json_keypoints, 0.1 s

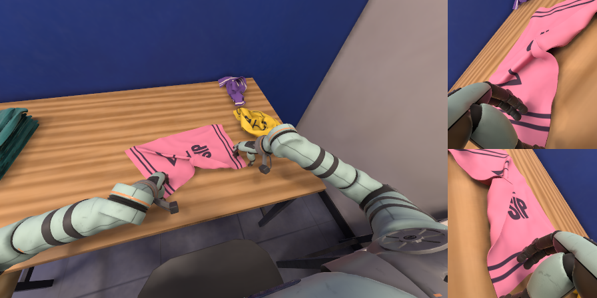R 430 -190 849, 0 0 -100, 82 57 0, 47, tips 12 9 105, 18 69 105, 3 69 105. L 378 95 847, 0 0 -100, -99 14 0, 47, tips 12 -9 105, 18 -69 105, 3 -69 105. Base. Head -15 45. Camera 147 -22 1339, 57 -18 -80, -26 -97 4
{"right": {"points": [430.6, -189.9, 968.8, 402.7, -209.1, 848.8, 457.8, -170.6, 848.7], "thumb": [12.4, 9.4, 104.7], "index": [18.0, 69.1, 105.2], "middle": [3.5, 69.4, 105.2]}, "left": {"points": [378.3, 95.1, 967.4, 345.1, 99.4, 847.4, 411.7, 89.8, 847.5], "thumb": [12.3, -9.4, 104.7], "index": [17.8, -69.3, 105.3], "middle": [3.2, -69.2, 105.4]}, "base": [0.0, 0.0, 0.000], "head": [-0.262, 0.786]}

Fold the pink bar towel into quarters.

{"right": {"points": [430.5, -189.9, 958.2, 402.5, -209.3, 838.3, 457.9, -170.6, 838.2], "thumb": [12.4, 9.2, 104.7], "index": [17.9, 68.5, 105.2], "middle": [3.5, 68.8, 105.2]}, "left": {"points": [378.2, 95.0, 957.0, 344.9, 99.4, 837.0, 411.8, 89.8, 837.1], "thumb": [12.4, -9.2, 104.7], "index": [17.7, -69.5, 105.4], "middle": [3.2, -69.3, 105.4]}, "base": [-0.1, 0.0, 0.000], "head": [-0.260, 0.785]}
